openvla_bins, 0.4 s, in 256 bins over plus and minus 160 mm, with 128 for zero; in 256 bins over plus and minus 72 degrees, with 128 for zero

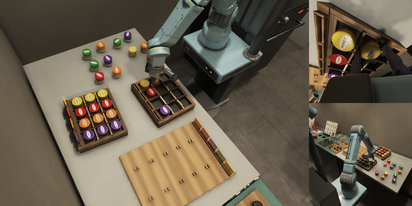R -3 -100 1018, -9 56 82, 31 -77 56, 49. Base. Camera 861, 9 -54 -84

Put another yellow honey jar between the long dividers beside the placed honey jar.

128 122 117 128 128 128 176 128 128 128
